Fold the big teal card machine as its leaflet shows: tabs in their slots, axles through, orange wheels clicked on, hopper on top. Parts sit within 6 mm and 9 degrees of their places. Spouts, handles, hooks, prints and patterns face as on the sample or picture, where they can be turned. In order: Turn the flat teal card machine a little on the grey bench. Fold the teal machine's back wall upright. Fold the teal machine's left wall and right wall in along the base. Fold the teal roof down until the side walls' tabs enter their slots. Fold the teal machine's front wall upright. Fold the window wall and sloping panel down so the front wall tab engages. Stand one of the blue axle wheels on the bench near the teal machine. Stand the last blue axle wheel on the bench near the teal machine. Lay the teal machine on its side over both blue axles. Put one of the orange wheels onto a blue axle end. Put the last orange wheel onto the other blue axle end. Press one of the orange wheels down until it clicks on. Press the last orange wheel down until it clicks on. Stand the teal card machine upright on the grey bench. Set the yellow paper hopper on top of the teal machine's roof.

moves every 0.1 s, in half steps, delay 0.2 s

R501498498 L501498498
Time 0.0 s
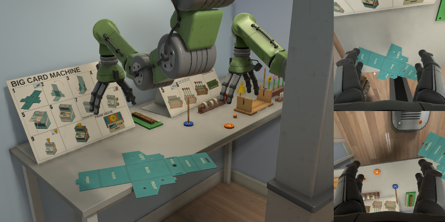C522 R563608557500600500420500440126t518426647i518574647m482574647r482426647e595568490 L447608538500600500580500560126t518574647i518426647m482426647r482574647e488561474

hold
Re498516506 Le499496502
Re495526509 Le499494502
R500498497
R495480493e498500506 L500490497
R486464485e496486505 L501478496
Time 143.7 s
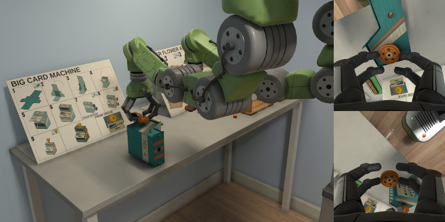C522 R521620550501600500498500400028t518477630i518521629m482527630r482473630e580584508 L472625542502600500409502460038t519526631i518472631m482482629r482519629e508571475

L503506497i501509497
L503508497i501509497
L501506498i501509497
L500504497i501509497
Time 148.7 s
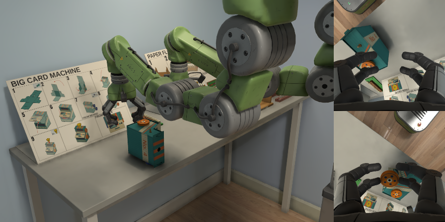C522 R501614534500600501475501403028t518477630i518521629m482527630r482473630e569577504 L455619515503599510401503490048t519532631i518468630m482469630r482532631e505578457

R439478442499522502500 L474510396509532502500
R444480446500520503500 L486510398507530504500
R456490456500516503500e478490492 L497506412506524502500e518510449
R470500471499512502500e485502495 L501504435503518503500e517496462
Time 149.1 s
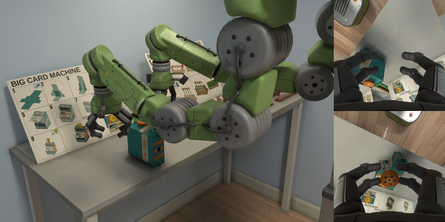C522 R488611522500600501460501408028t518477630i518521629m482527630r482473630e560570501 L450621493503599516401501513048t519532631i518468630m482469630r482532631e506587443

R486504485 L503500466502510501500
hold
hold
R503498503
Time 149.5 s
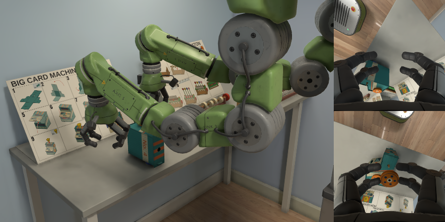C522 R484611519500600500457500410028t518477630i518521629m482527630r482473630e556570500 L450621486503598518402500519048t519532631i518468630m482469630r482532631e509586437

hold
hold
hold
hold
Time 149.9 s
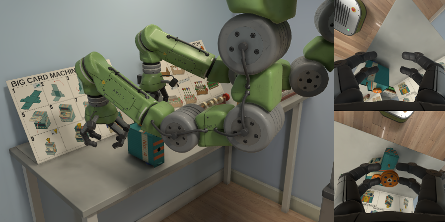C522 R484611519500600500457500410028t518477630i518521629m482527630r482473630e556570500 L450621487504598517402500519048t519532631i518468630m482469630r482532631e509586437

hold
R506498502 L503498503
R506498502
hold
hold
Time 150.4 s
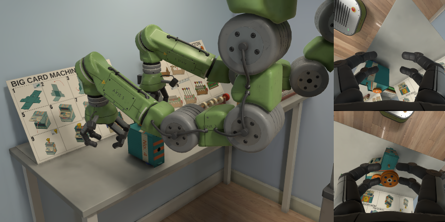C522 R485611520500600500457500410028t518477630i518521629m482527630r482473630e557570500 L450621487504598517402500519048t519532631i518468630m482469630r482532631e509586437

hold
hold
hold
R504498501
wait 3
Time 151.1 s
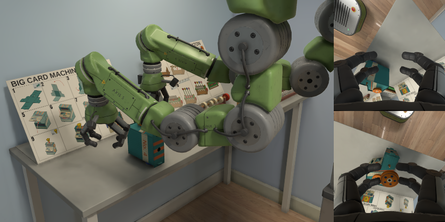C522 R485611520500600500457500410028t518477630i518521629m482527630r482473630e557570500 L450621487504598517402500519048t519532631i518468630m482469630r482532631e509586437

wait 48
R503516500
R503536500
R502546501
R502544501
R503540500502502501500
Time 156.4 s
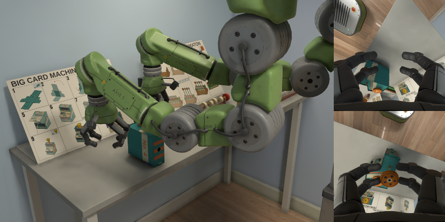C522 R485616520500600500457500410028t518477630i518521629m482527630r482473630e557574500 L450621487504598517402500519048t519532631i518468630m482469630r482532631e509586437

R503534500
R503518500
hold
hold
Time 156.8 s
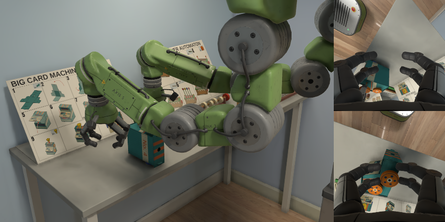C522 R484624520500600500456500410028t518477630i518521629m482527630r482473630e558578500 L450621487504598517402500519048t519532631i518468630m482469630r482532631e509586437

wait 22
R504500498498498499500
R503502497
R501504498
R503506500
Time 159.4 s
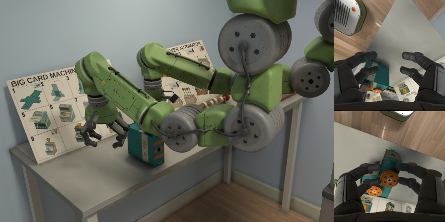C522 R484625520500600500457500410028t518477630i518521629m482527630r482473630e557578500 L450621487504598517402500519048t519532631i518468630m482469630r482532631e509586437

R503506500
R503506500
R503506500
R503506500
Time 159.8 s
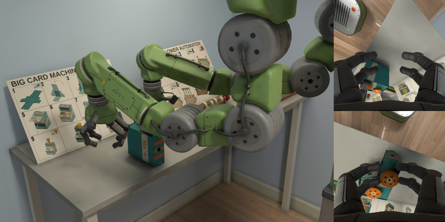C522 R484626520501600500457500410028t518477630i518521629m482527630r482473630e557578500 L450621487504598517402500519048t519532631i518468630m482469630r482532631e509586437

hold
R503500500
hold
hold
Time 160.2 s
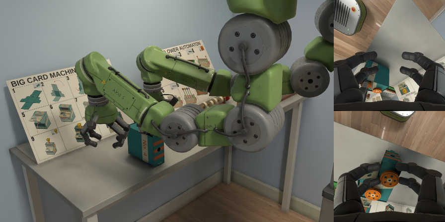C522 R484627520501600500457500410028t518477630i518521629m482527630r482473630e558579500 L450621487504598517402500519048t519532631i518468630m482469630r482532631e509586437

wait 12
Rt500499500i500501500
Rt500496500i500505501m500498499r500502499
Rt500493501i500509502m500503500r500497500
Rt500492501i500510501m500505500r500496500
Rt500495501i500508501r500496500
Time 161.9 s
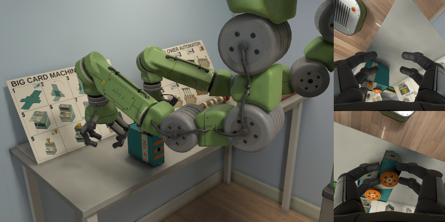C522 R484627520500600500457500410035t518473630i518524630m482528630r482472630e558579500 L450621487504598517402500519048t519532631i518468630m482469630r482532631e509586437

Ri500506501
R503494500i500504501
R503482500i500503501
R503474500i500501500
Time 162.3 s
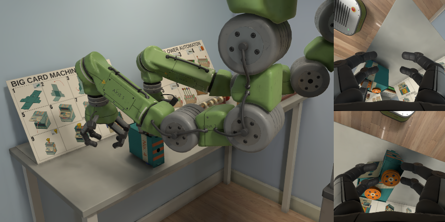C522 R484627520500600500457500410048t518468631i518532631m482532630r482468630e557579500 L450621487504598517402500519048t519532631i518468630m482469630r482532631e509586437

R503474500i500499500
R506480500
hold
R503496500
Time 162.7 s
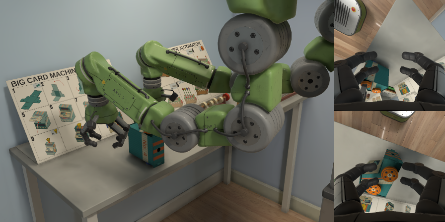C522 R484622520500600500457500410049t518468631i518533631m482532630r482468630e557576500 L450621487504598517402500519048t519532631i518468630m482469630r482532631e509586437

hold
hold
R506502500t500504500i500495500m500495500r500505500
hold
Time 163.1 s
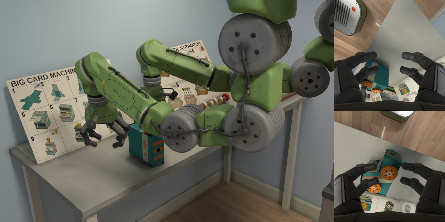C522 R484622520500600500457500410048t518468631i518532631m482532630r482468630e557576500 L450621487504598517402500519048t519532631i518468630m482469630r482532631e509586437

R504504498i500495500r500505500
R504504498t500506500i500495500m500495500r500505500
R504504498i500495500m500495500r500505500
R503502500i500495500m500495500r500505500
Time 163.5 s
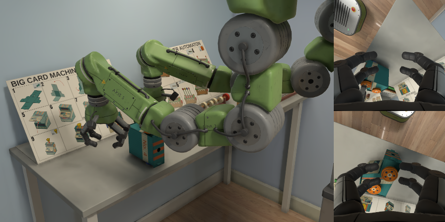C522 R485623519501600500457500410038t518473631i518527631m482527630r482473630e558577500 L450621487504598517402500519048t519532631i518468630m482469630r482532631e509586437

R503502500t500502500i500495500m500495500r500505500
R503502500499502502500t500502500i500495500m500495500r500505500
R503502500t500502500i500495500m500495500r500505500
R503502500t500503500i500495500m500495500r500505500
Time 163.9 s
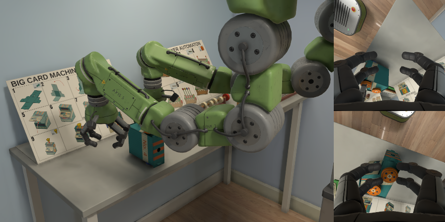C522 R485624519500600500456500410027t518477631i518521631m482521630r482479630e558577500 L450621487504598517402500519048t519532631i518468630m482469630r482532631e509586437

R503502500t500504500i500495500m500495500r500505500
R503502500t500504500i500495500m500495500r500505500
R503502500t500504500i500495500m500495500r500505500
R503502500t500504500i500495500m500495500r500505500
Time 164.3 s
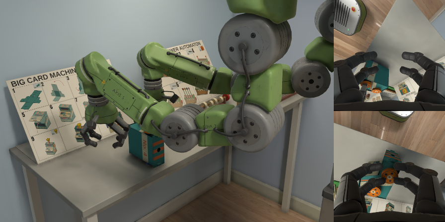C522 R485625519500600499456499410018t518482631i518515631m482515630r482485630e558578500 L450621487504598517402500519048t519532631i518468630m482469630r482532631e509586437

Rt500504500i500495500m500495500r500505500
Rt500504499i500495499m500495500r500505500
Rt500505499i500495499m500495500r500505500
Rt500505500i500495500m500495500r500505500
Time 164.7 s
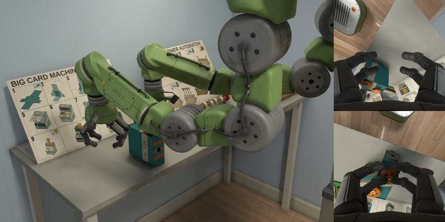C522 R485625519500600499456499410007t518486631i518509631m482510630r482491631e558578500 L450621487504598517402500519048t519532631i518468630m482469630r482532631e509586437

Rt500504500i500496500m500496500r500504500
Rt500504500
R503502500t500505500
R503506500t500500499m500498499r500502499
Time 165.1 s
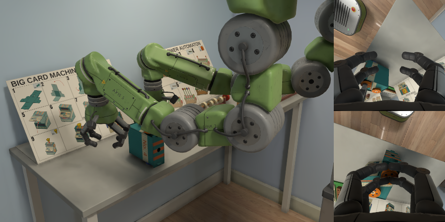C522 R485625519500600499456499410000t518491631i518505631m482507631r482494632e558578500 L450621487504598517402500519048t519532631i518468630m482469630r482532631e509586437

R503506500t500502498i500496498m500495497r500505497
R503508500i500495497r500506497
R504512501i500495498m500495498
R506514500t500502499i500496498r500505498
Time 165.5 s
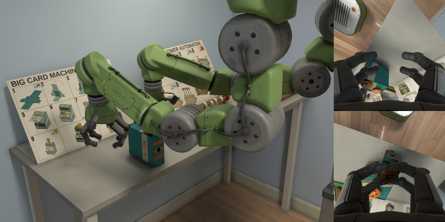C522 R484626519500600500456499410000t518492630i518505631m482506630r482494630e558578500 L450621487504598517402500519048t519532631i518468630m482469630r482532631e509586437

R506516500
R506518500m500496499r500504499 L502500501
R506522500i500497498
R506524500r500504499
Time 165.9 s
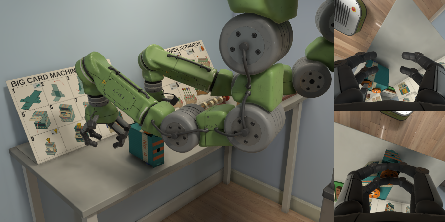C522 R484626519498600500456499410000t518492630i518504631m482506629r482494629e558579500 L450621487504598517402500519048t519532631i518468630m482469630r482532631e509586437

R506528500
R506530500m500497500r500503500
R506532500t500501499
R506532500
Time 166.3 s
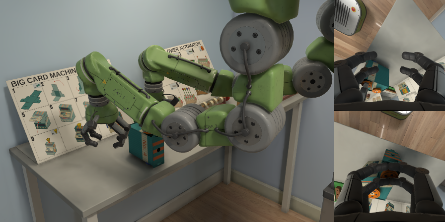C522 R484627519498600500456499410000t518492630i518504630m482506628r482494628e558579500 L450621487503598517402500519048t519532631i518468630m482469630r482532631e508586437

R500500500500500500500
R502500501
hold
hold
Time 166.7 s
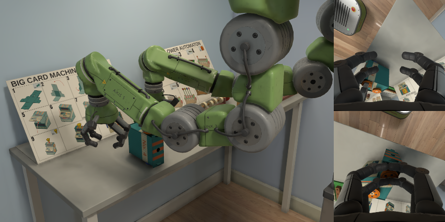C522 R483627520497600501456499410000t518492630i518504630m482506629r482494629e559580499 L450622487504598517402500519048t519532631i518468630m482469630r482532631e508586437

Ri500498499m500498500 L504498498
Rr500502500
hold
Ri500498498
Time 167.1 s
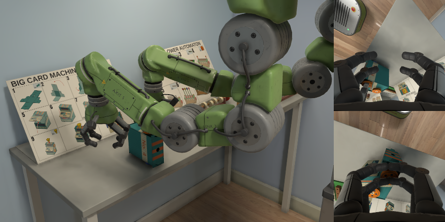C522 R484627520497600501456499410000t518492630i518504630m482506629r482494629e559580499 L450621487504598517402500519048t519532631i518468630m482469630r482532631e509586437

R502492504
R502476510
R494472529m500498499r500502499
R487484549
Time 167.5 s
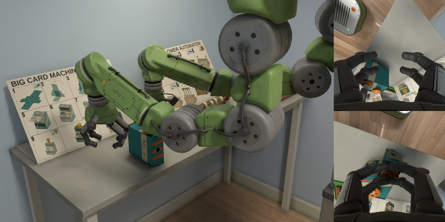C522 R484625521498600500456499410000t518492630i518505630m482507630r482494630e558578500 L450622487504598517402500519048t519532631i518468630m482469630r482532631e509586437

R485496561
R483498565
R488506550
R495516524
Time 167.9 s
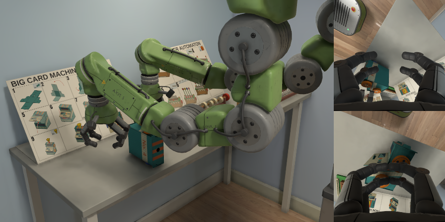C522 R480623533498600500456499410000t518492630i518505630m482507630r482494630e553573506 L450622487504598517402500519048t519532631i518468630m482469630r482532631e509586437

R502516507
R503506500
R503500500
hold
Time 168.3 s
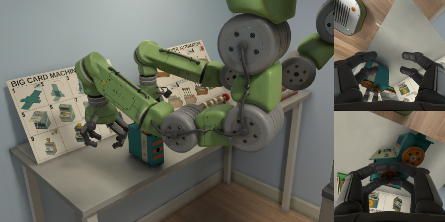C522 R479626536498600500456499410000t518492630i518505630m482507630r482494630e552574508 L450622487504598517402500519048t519532631i518468630m482469630r482532631e509586437

hold
Rt500501499i500498499
hold
R503498497
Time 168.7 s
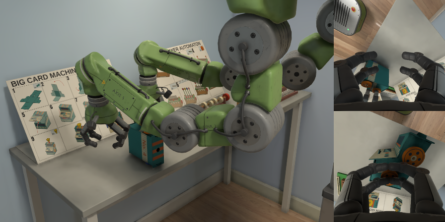C522 R479626536498600500456499410000t518492630i518505630m482507630r482494630e552574508 L450622487504598517402500519048t519532631i518468630m482469630r482532631e509586437

hold
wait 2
R503500500
R503502500
R503506500
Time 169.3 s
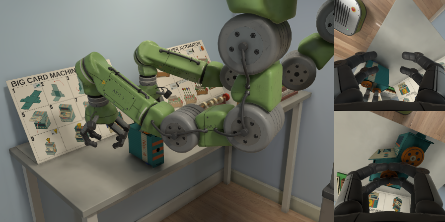C522 R479626536498600500456499410000t518491630i518505630m482507630r482494630e552574508 L450622487504598517402500519048t519532631i518468630m482469630r482532631e509586437

R503508500
R504510498
R506512500
R506516500
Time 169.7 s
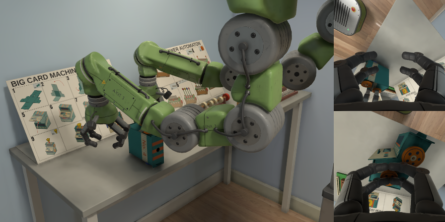C522 R478626536497600501456499410000t518491630i518505630m482507629r482494629e552574508 L450622487504598517402500519048t519532631i518468630m482469630r482532631e509586437

R506518500
R506520500
R506524500m500499501r500501501
R506526500m500499501
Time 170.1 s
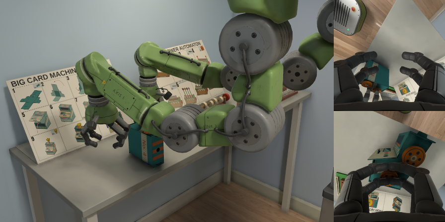C522 R478627536496600501456499410000t518491630i518505630m482506628r482494628e552574508 L450622487504598517402500519048t519532631i518468630m482469630r482532631e509586437

R506528500
R506530500
R506532500m500499502
R507534498i500498499
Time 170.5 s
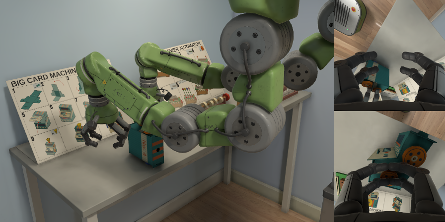C522 R478627536495600501456499410000t518491630i518504630m482507627r482494627e552575508 L450621487503598517402500519048t519532631i518468630m482469630r482532631e508586437

R502500501500500500500
Rr500500503
hold
hold
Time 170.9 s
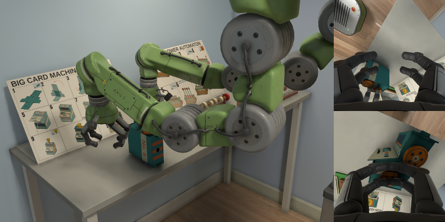C522 R478627536494600502456499410000t518491630i518504630m482507629r482494628e552575508 L450622487504598517402500519048t519532631i518468630m482469630r482532631e508586437

hold
hold
hold
R503480500
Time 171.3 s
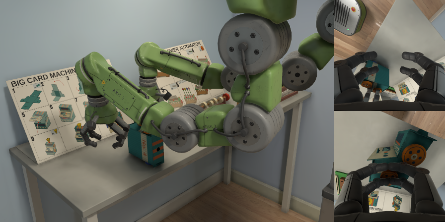C522 R477627536494600502456499410000t518491630i518504630m482507629r482494628e552575508 L450621487504598517402500519048t519532631i518468630m482469630r482532631e509586437

R506456500
R506444500
R507454498r500502499 L504498498
R504472498m500498499
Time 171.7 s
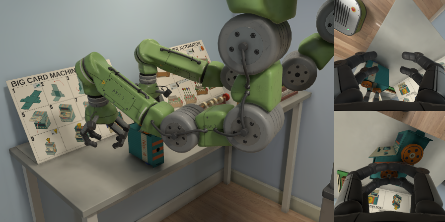C522 R478621536495600501456499410000t518491630i518504630m482507630r482493629e552572508 L449622487504598517402500519048t519532631i518468630m482469630r482532631e509586437

hold
R503498500
hold
hold
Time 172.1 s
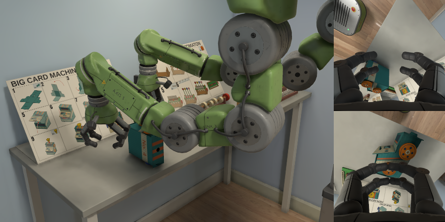C522 R478617536495600501456499410000t518491630i518504630m482507630r482493629e552570508 L450622487504598517402500519048t519532631i518468630m482469630r482532631e509586437

hold
Rr500502499
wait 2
Rm500497499r500503499 Lt500502502i500499502m500498503r500502502
Lt500510509i500490510m500489510r500511510
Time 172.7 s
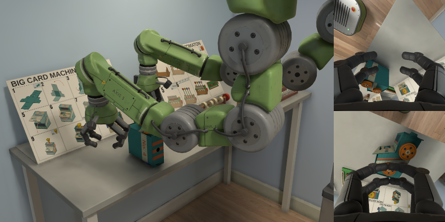C522 R478617536495600501456499410000t518491630i518504630m482507630r482494629e552570508 L450622487504598517402500519048t519532631i518468630m482469630r482532631e509586437

Lt500524516i500474516m500474516r500526516
Lt500533514i500469514m500468514r500531514
Lt500528507i500473507m500473507r500526507
Ri500497499 Lt500517501i500482501m500482501r500518501
Rm500498499r500502499 Lt500509499
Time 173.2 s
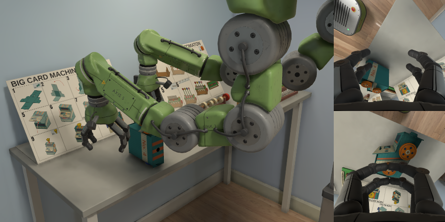C522 R478617536495600501456499410000t518491630i518504630m482507630r482494630e552570508 L450622487504598517402500519114t519565648i518435647m482435647r482565647e509586437

hold
hold
R506482502 L523482507505488504500t499492500i500506500m500506500r500494500
R510466506 L547468516511476509500t499487500i500512500m500512500r500489500
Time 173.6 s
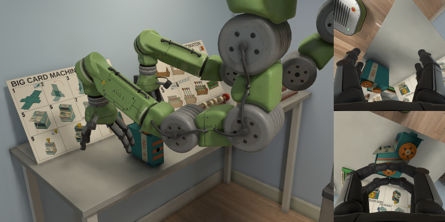C522 R478617536495600501456499410000t518491630i518504630m482507630r482494630e552570508 L450622487504598517402500519126t519574647i518426647m482426647r482574647e509586437

R522458517 L574474527518462516500i500511500m500511500r500489500
R535460527 L595488534524450518500t500492499i500511499m500511499r500490499
R545468539 L604500539531446516500t500495500i500511500m500511500r500490500
R550476546 L602506544534448513500t500495500i500511500m500511500r500489500
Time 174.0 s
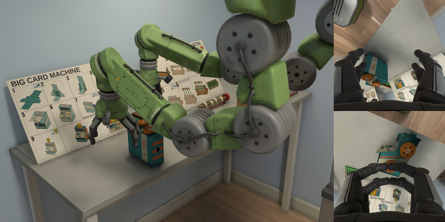C522 R481610539495600501456499410000t518491630i518504630m482507630r482494630e554567509 L460617491491596526400491497108t518562647i518438647m482438647r482563647e524592431

R550482549 L600514544536448513500t500495500i500511500m500511500r500489500
R547482549 L594518544541450511500t500493500i500504500m500505500r500491500
R546482545 L584528544542454510500t500493500i500504500m500505500r500496500
R541482538 L571536543540460508500t500494500i500501500m500501500r500500499
